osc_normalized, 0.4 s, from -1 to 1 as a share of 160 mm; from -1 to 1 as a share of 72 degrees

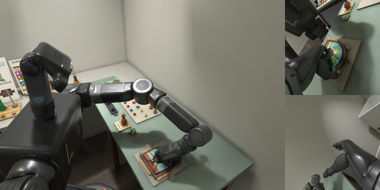R 476 -325 259, 55 83 9, 83 -56 0, 96, tips 15 -12 123, 21 106 124, 4 106 125, -13 107 122, -28 104 102. L 479 9 12, 0 -1 -100, 98 -19 0, 23, tips 17 -21 107, 17 -73 108, 6 -45 63, -11 -43 56, -22 -42 51. Base. Camera 357 -440 678, 3 83 -56, 100 -5 -2

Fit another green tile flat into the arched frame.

[0.000, 0.000, 0.000, 0.000, 0.000, 0.000, -1.00, 0.000, 0.000, 0.000, 0.000, 0.000, 0.000, 0.000, 0.000, 0.000, 0.000, 0.000, 0.000, 0.000, 0.000, 0.000, 0.003, 0.006, 0.111, 0.000, 0.000, 0.000, 0.39, -0.004, 0.035, 0.008, -0.005, -0.035, 0.003, 0.000, 0.003, 0.019, 0.001, 0.004, 0.007, -0.001, 0.000, 0.009, 0.000, 0.000, 0.000]
